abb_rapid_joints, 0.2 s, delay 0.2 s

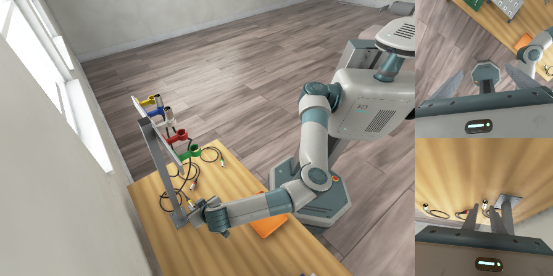R joints 82 2 87 63 61 75 73, 557 -701 48, -43 -46 -78, 74 -68 -1, 32. L joints 140 5 -102 69 -41 102 -116, 521 -39 475, 0 0 -100, 0 -100 0, 128. Torso joints 565. Camera 903 -535 854, -67 -17 -72, -20 98 -5
T_ROB_R: MoveAbsJ [82.1,2.3,87.4,62.8,61.4,75.4,72.7], vmax, fine, tool0;
T_ROB_R: g_MoveTo 32.3;
T_ROB_L: MoveAbsJ [139.9,5.0,-102.4,69.2,-41.3,101.5,-116.1], vmax, fine, tool0;
T_ROB_L: g_MoveTo 128.0;
Set_torso [565.5];

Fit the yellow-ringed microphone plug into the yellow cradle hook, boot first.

T_ROB_R: MoveAbsJ [79.7,4.1,88.7,63.1,63.5,72.0,71.9], vmax, fine, tool0;
T_ROB_L: MoveAbsJ [139.9,5.0,-102.4,69.3,-41.3,101.5,-116.1], vmax, fine, tool0;
